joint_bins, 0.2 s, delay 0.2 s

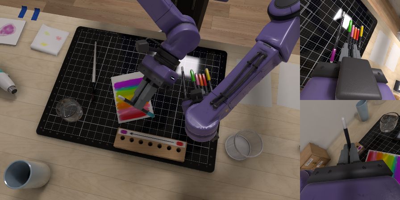R joints 132 0 50 95 -83 -90 -14, 612 -43 944, 81 -37 -45, -53 -79 -31, 8. L joints 106 10 47 56 17 -132 -72, 498 127 818, -66 0 -75, -35 88 31, 15. Torso joints 601. Base. Camera 791 46 1499, -33 -10 -94, -24 97 -2

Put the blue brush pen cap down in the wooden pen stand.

128 128 119 132 101 136 119 0 128 128 128 128 128 128 128 41 128 128 128 128
